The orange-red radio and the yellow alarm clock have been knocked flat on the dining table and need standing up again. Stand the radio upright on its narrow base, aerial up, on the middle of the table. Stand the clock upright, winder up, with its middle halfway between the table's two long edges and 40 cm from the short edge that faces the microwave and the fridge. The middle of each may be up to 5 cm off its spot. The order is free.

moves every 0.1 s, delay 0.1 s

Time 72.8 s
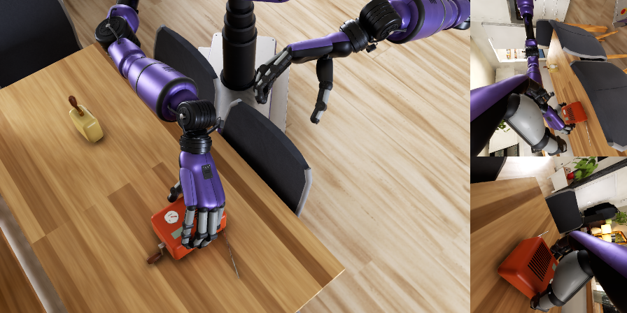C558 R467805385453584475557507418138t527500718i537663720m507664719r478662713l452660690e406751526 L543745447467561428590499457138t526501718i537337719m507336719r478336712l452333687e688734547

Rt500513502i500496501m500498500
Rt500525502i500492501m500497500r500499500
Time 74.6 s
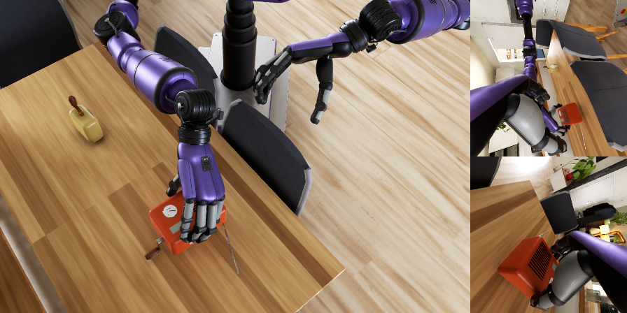C558 R467794385453584475557507418135t528503718i537663720m507664720r478660712l452662689e407745525 L543745447467561428590499457138t526501718i537337719m507336719r478336712l452333687e688734547

hold
hold
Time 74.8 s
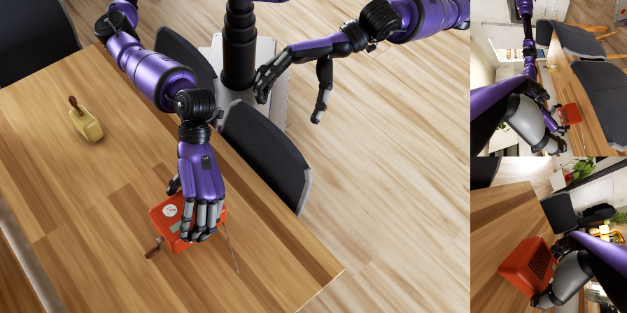C558 R467793386453584474557507418135t528503718i537663720m507664720r478660712l452662689e407745525 L543745447467561428590499457138t526501718i537337719m507336719r478336712l452333687e688734547

R501496503
R499495504
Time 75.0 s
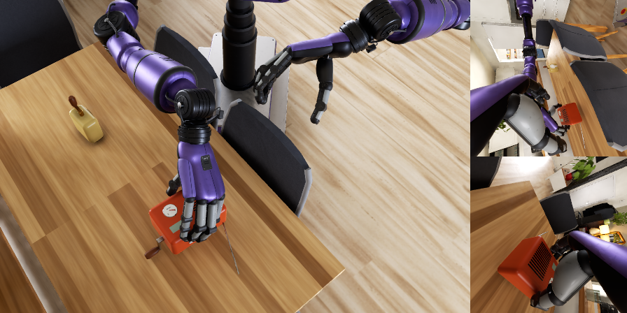C558 R467794385453584475557507418135t528503718i537663720m507664720r478660712l452662689e407745525 L543745447467561428590499457138t526501718i537337719m507336719r478336712l452333687e688734547

R494494508496501498500
R487494513493503497500t495524500e472512505
